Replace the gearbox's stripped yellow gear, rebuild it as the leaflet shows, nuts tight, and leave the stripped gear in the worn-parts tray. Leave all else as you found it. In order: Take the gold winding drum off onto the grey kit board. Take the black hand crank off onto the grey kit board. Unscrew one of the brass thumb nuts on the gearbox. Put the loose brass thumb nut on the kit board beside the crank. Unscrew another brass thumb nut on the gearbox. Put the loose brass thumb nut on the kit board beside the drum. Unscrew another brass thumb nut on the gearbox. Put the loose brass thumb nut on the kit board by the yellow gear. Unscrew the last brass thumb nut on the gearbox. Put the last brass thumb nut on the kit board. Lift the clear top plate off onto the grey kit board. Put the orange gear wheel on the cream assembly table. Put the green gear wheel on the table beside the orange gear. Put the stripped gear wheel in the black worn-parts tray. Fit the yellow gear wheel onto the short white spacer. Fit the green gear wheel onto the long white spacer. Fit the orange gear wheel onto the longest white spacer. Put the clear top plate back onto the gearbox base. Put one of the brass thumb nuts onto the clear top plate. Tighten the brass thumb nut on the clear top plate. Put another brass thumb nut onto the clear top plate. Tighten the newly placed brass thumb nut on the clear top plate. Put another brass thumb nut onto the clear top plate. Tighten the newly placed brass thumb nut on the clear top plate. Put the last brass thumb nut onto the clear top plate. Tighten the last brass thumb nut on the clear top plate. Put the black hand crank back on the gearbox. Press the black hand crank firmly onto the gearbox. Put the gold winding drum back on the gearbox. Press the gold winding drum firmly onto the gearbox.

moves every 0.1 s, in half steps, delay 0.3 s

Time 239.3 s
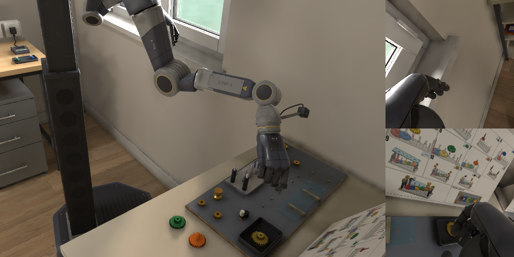C532 R567640417500600500522500402015t517526607i517568608m506544574r490540566l478540559e490599481 L474605599483598499402483493096t515512623i521394624m504394625r487393622l472396602e395588625

R531500602502462499500
R533500601502464499500
R530500600500464500500
R532498599500464500500
R532500599502466499500
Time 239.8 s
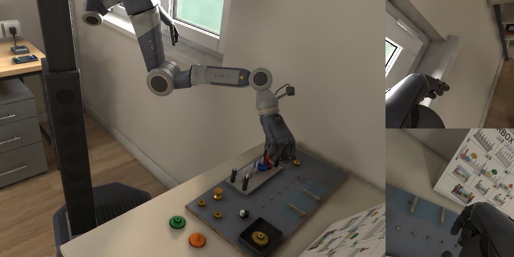C532 R576640446500600500555500417015t517526607i517568608m506544574r490540566l479539560e485602486 L474605599483598499402483493096t515512623i521394624m504394625r487393622l472396602e395588625

R531506597502468499500
R526532582500470500500
R518558561500472500500
R508564533502472499500
R501554508502474499500
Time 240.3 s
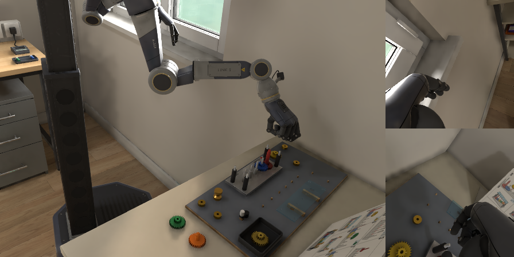C532 R586641473500600500579500439015t517526607i517568608m506544574r490540566l479539560e486601488 L474605599483598499402483493096t515512623i521394624m504394625r487393622l472396602e394588625

R497536497502484499500
R497520497502492499500
hold
hold
hold
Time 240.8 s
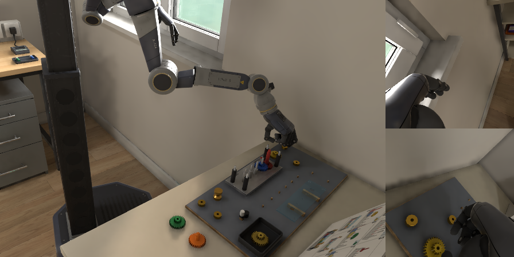C532 R588655479500600500590500457015t517526607i517568608m506544574r490540566l479539560e485602488 L474605599483598499402483493096t515512623i521394624m504394625r487393622l472396602e394588625

hold
hold
R499498498
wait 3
R497524499
R499548498
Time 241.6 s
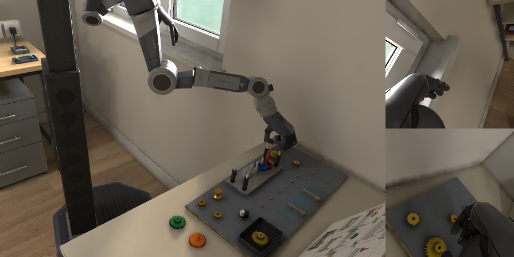C532 R588656479500600500591500458015t517526607i517568608m506544574r490540566l479539560e485602488 L474605599483598499402483493096t515512623i521394624m504394625r487393622l472396602e394588625

R499544498499500498500
R499526498
R497512499
hold
hold
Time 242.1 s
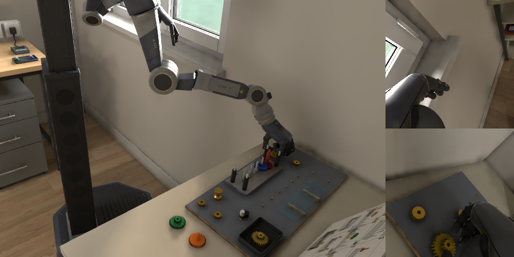C532 R588664479500600500591500458015t517526607i517568608m506544574r490540566l479539560e486601488 L474605599483598499402483493096t515512623i521394624m504394625r487393622l472396602e394588625

Rt500504500i500496500
Rt500505499i500495500
Ri501495500
Ri501495500
Rt500501500i500495500
Rt500497500i500499499
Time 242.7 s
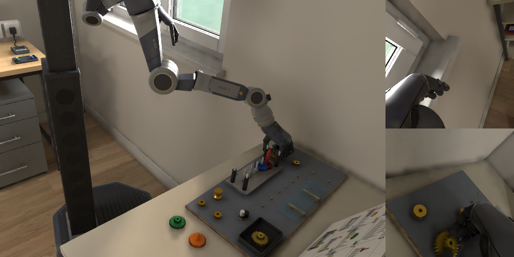C532 R588665479500600500591500458009t517530606i518564608m506543574r490540566l479539560e486601488 L474605599483598499402483493096t515512623i521394624m504394625r487393622l472396602e394588625

Rt500500499i500498498m500500498r500501498l500500499
Rt501502499m500500497r500500497l501500497
R497496499t501504499i501497499m500500497
R497482499i501497499m500500497r500500497l501500497
R497462499i501496499m500500497r500500497l500500497
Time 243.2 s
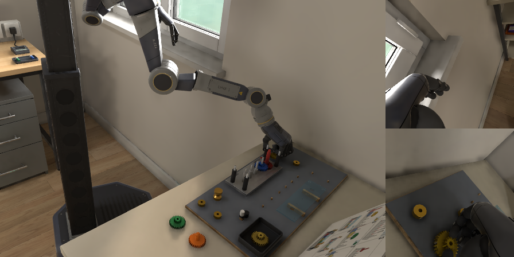C532 R588665479500600500591500458008t517529606i518561607m506544572r490540565l479539559e486601488 L474605599483598499402483493096t515512623i521394624m504394625r487393622l472396602e394588625

R497438497m500500497r500500497
R492420490498500501500i500495498m500500497r500500497l500501498
R476418468m500500497l500501498
R457430446
R442458430t499502499m500501498r500501498l500501499
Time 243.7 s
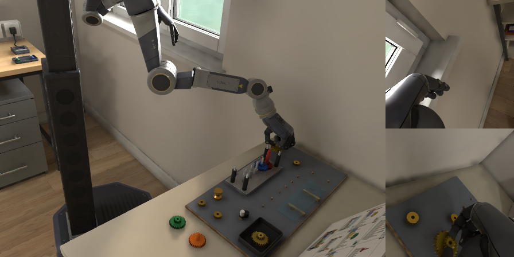C532 R587652478501600499591499458007t518531606i518562608m506544568r490540560l479539554e484602488 L474605599483598499402483493096t515512623i521394624m504394625r487393622l472396602e394588625

R436484417
R432496414
R436502419m500500499r500502499l500501499
R452518439
R471532462
